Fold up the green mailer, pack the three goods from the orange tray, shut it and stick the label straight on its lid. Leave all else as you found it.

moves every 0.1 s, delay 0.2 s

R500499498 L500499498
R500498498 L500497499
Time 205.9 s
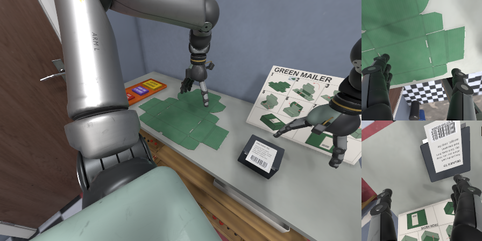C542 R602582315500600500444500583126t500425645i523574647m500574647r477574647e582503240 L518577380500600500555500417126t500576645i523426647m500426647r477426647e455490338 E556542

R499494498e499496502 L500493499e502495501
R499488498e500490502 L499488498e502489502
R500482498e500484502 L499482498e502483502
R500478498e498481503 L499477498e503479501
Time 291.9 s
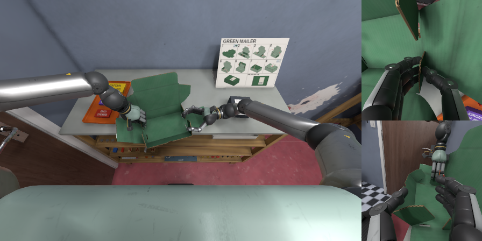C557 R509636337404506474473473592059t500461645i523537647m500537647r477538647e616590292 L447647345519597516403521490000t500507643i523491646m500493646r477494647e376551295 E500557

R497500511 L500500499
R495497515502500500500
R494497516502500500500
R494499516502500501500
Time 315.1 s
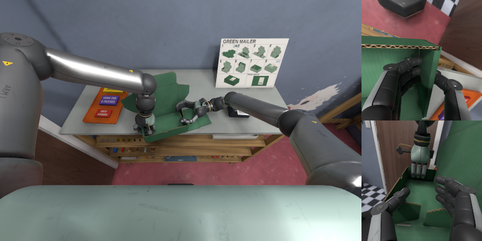C557 R501640352404507472472479594054t500465644i523536646m500536646r477538646e598590307 L453652334477597493408476471004t500515644i523494642m500494642r477493643e413541321 E500557

R517477498
R533474498502500500500t500498500i500501500m500501500 Li500508497m500508497r500508497
R539484492511501498500 L497501500500503501500
R524496490511500499500
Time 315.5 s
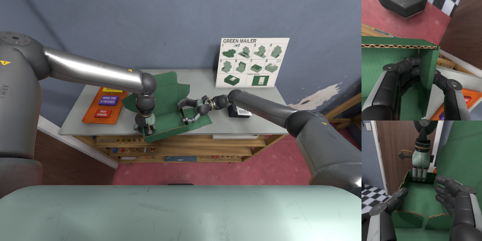C557 R505634351404507473472479594057t500462645i523536646m500536646r477538646e603588303 L454652334478597493407477471004t500514644i523492643m500492643r477492643e412541319 E500557

R508501494
L498501500500501500500
R498500500500500499500
hold
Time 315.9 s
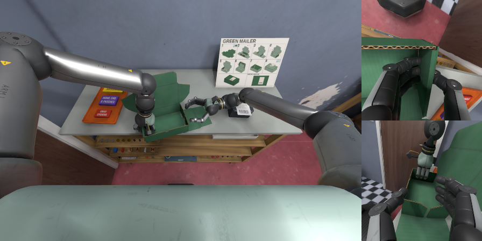C557 R514632349404511474472470591059t500461645i523537646m500537646r477538646e612583299 L453652334477597494407476473004t500514644i523492643m500492643r477493643e412541320 E500557

hold
R507499495506500499500 L499500500500502501500
R516500491512501498500 L499500501500504501500
R527504483519501496500 L499500504500507501500
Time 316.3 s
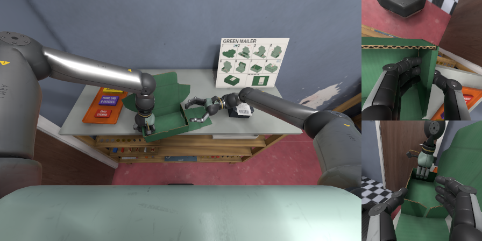C557 R514632348404512474472469591059t500461645i523537646m500537646r477538646e612583299 L453652334478597494406477474004t500514644i523492643m500492643r477493643e412541320 E500557

R535509476525502495500 L498500505500511501500
R538510473527502494500 L498500506500514501500
R539511472527502494500 L498500508500515500500
R538511473527501494500 L499500509500515500500
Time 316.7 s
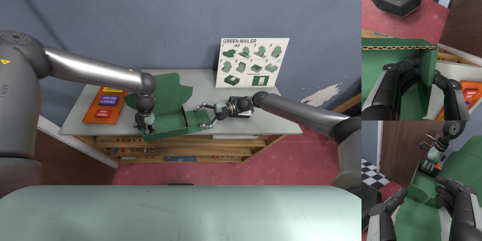C557 R527635341405525483471445578059t500461645i523537646m500537646r477538646e624578290 L452652336476597497404476486004t500514644i523492643m500492643r477493643e413540320 E500557

R538511473527501494500 L499500509500514501500t500475486i500510496m500509497
R537511473527502495500 L500500508500513501500
R538512472527502495500 L500500507500513500500
R538511472527502494500 L501500506500512500500
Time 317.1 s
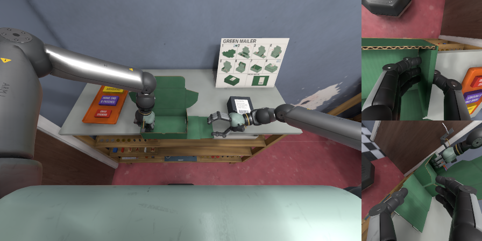C557 R544640330407538498467421551059t500461645i523537646m500537646r477538646e638570272 L452652341476597501403476507004t500514644i523492643m500492643r477493643e413539320 E500557

R535513474526502494500 L500500505501509501500
R528523479521501496500 L500501502501505501500
R518533486514500497500 L499502500500502500500
R508543494507501498500 L499502500
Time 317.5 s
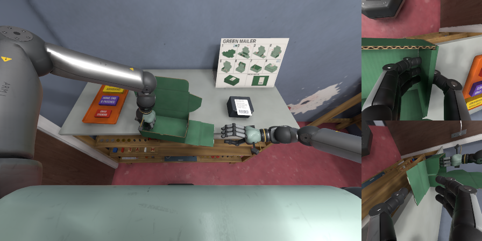C557 R560646319411542517461410518059t500461645i523537646m500537646r477538646e645561253 L453652344476597506405476521004t500514644i523492643m500492643r477493643e414538321 E500557

R499547499e491526521
R493548501500500500500
R491544502
R493529500 L499502499
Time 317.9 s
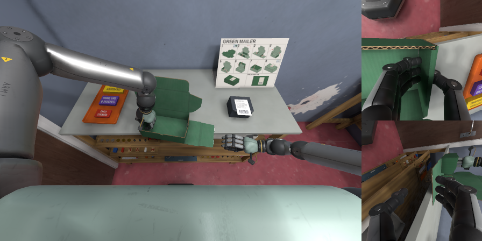C557 R562665317412542521459409510059t500461645i523537646m500537646r477538646e643568256 L453652344477597505405476522004t500514644i523492643m500492643r477493643e414539321 E500557

hold
hold
R499499499
hold
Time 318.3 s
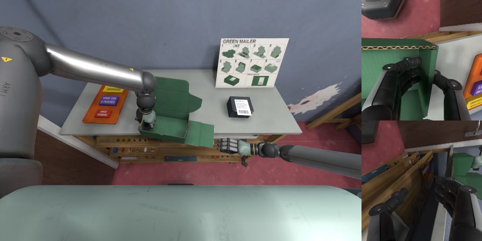C557 R561675317412542520459409510059t500461645i523537646m500537646r477538646e639577261 L453653344477597505405476522004t500514644i523492643m500493643r477493643e414538321 E500557

hold
hold
R499498500
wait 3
R490508509500498500500
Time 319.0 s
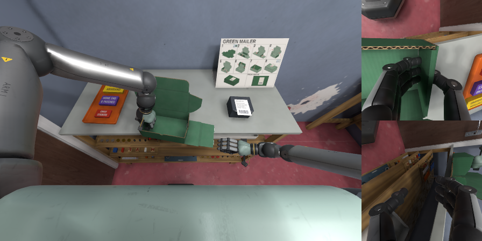C557 R560675318412542521459409510059t500461645i523537646m500537646r477538646e639576261 L453653344477597505405476522004t500514644i523492643m500493643r477493643e414538321 E500557

R481516517500496500500
R470516516
R466510509500499500500 Lt500475487i500511496m500510496
R470493504
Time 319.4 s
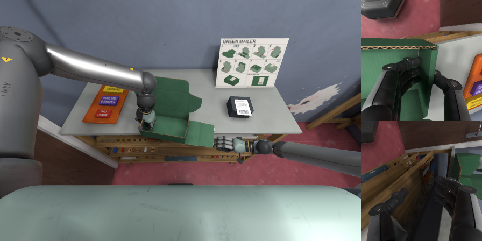C557 R555679322411542517459409508059t500461645i523537646m500537646r477538646e636581266 L453653344477597505405476522004t500514644i523492643m500493643r477493643e414539321 E500557

R479475503
R488463502500500498500e510478500
R492459500500500496500i500501501
R492458500500500495500
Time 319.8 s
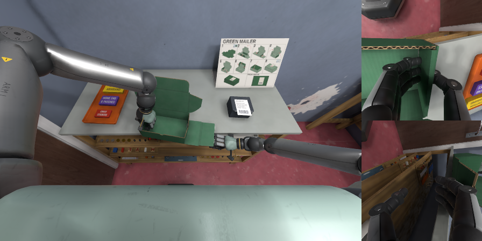C557 R544674324411542517459409508059t500461645i523537646m500537646r477538646e634583269 L453652344477597505405476522004t500514644i523492643m500493643r477493643e414538321 E500557

R489458501499500494500
R486459502498499493500
R483460502498499492500r500500501
R477464503499500493500m500501501
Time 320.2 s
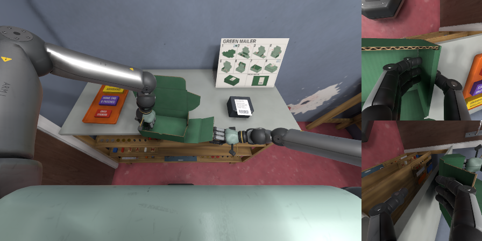C557 R541657325415550517451413509059t500461645i523538647m500537646r477537646e639572266 L453652344477597505405476522004t500515644i523493643m500493643r477494643e414538321 E500557

R472470504499500495500
R466478506r500501500
R463485507
R467490505
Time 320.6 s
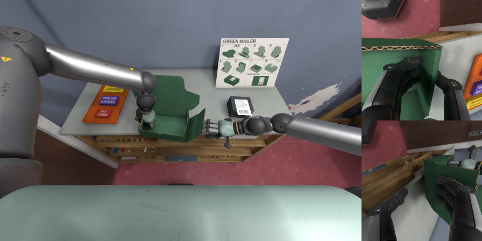C557 R530643327420557516444418511059t500461645i523538647m500537647r477537647e640567269 L453652344477597505405476522004t500515645i523493643m500493643r477494643e414538321 E500557

R475494503t500502501i500498500m500498500r500499500e490504519
R479498503t500502500m500499500 Le504499501
R480501503t500508499i500496499m500496499r500496499
R483505503t500518496i500491498m500491498r500491498
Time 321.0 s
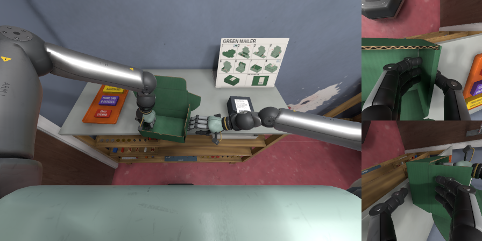C557 R518639329420557515444418511058t500461645i523537647m500536647r477536647e635570278 L453652344477597505405476522004t500515645i523493643m500494643r477494643e414538321 E500557

R485507502t500520496i500490499m500490499r500490499
R486509501t500523493i500488498m500488498r500488498
R489510500t500493503i500502502m500503502r500503502
R494509499t500487504i500505502
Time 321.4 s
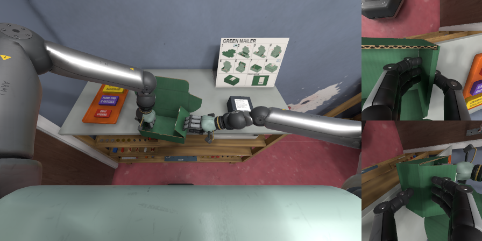C557 R511641331419557516444418511032t500477642i523527645m500527645r477527645e631572283 L453652344476597506406476522004t500515645i523493643m500493643r477494643e415537321 E500557

R497505499t500484505i500507502m500507502r500508502
Rt500490502i500505501m500505501r500505501
R499501499t500496501
Rt500499500r500499500
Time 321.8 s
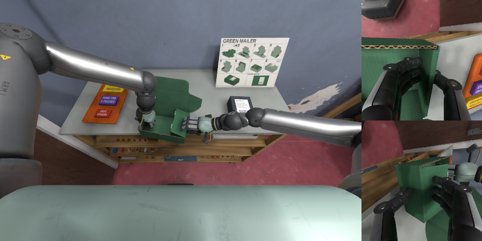C557 R509643331419557516444418511044t500470645i523531647m500531647r477531647e629575285 L453652344476597506406476522004t500515645i523493643m500493643r477494643e415537321 E500557

hold
R499501499500500499500t500502500r500499500
R497502499499500494500t500503499i500498499m500498499r500498499
R496502499498501488500t500506499i500496499m500496499r500496499
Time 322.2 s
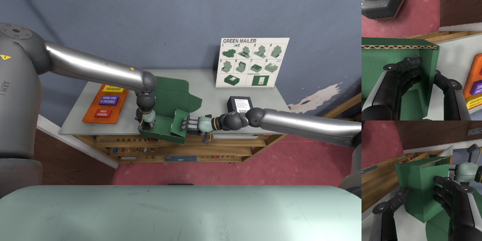C557 R509643331419557516444418511048t500467645i523533647m500533647r477533647e629575285 L453652344476597506406476522004t500515645i523493643m500493643r477494643e415537321 E500557

R495502500497501486500
R496503500497501486500t500504499
R496503500497501485500t500504499i500496500m500496500r500497500
R497503499497501485500i500496500r500497500
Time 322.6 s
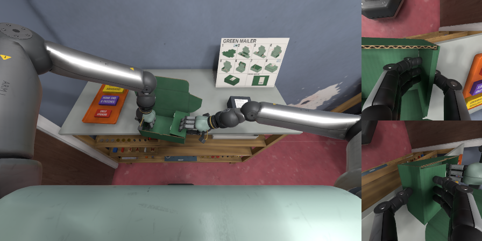C557 R508644331429569514432428514041t500472644i523531646m500531646r477530646e626573290 L453652344476597506405476522004t500515645i523493643m500493643r477494643e415537321 E500557

R497503499497500485500t500503500m500497500r500497500
R497503500496500484500t500503500i500497500m500497500r500497500e470486531
R496503500496500482500i500497500m500497500r500497500
R496503500496500481500t500502500i500497500m500497500r500497500
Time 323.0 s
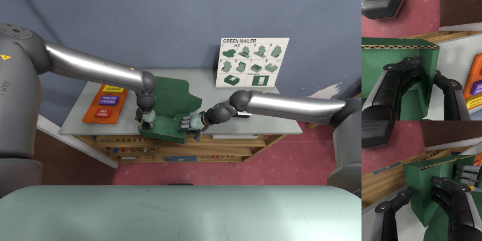C557 R508646331446583511419444517035t500475644i523527646m500528646r477528646e618570300 L453652344476597506406476522004t500515645i523493643m500493643r477494643e415537321 E500557

R496504500496500481500
R496504500496500481500
R496504499496500481500r500499500
R496504499496500482500e449480522
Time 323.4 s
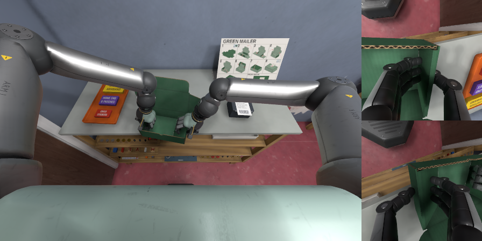C557 R507647332469595506407469519031t500477644i523525646m500525646r477525646e602564314 L453652344476597506405476522004t500515645i523493643m500493643r477494643e415537321 E500557

R497505499496500481500t500502500e446475519
R497505499497500482500e447476514
R499504498498500488500t500503499i500498500m500498500r500498500e462482508
R501504498t500504499e483490504
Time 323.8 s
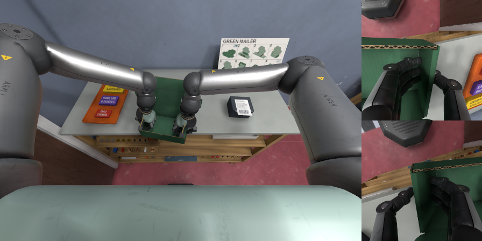C557 R506649332495600501402495520031t500477644i523525646m500525646r477525646e581555323 L453652344476597506405476522004t500515644i523493643m500493643r477494643e415537320 E500557

R503505498499500498500t500505499i500498500m500498500r500498500e492494502
R504505498499500498500t500506499i500498500m500498500r500498500e494496502
R502504499i500497500m500497500r500497500e495494501
R502505498500500499500t500504499i500496500m500496500r500496500e496495501
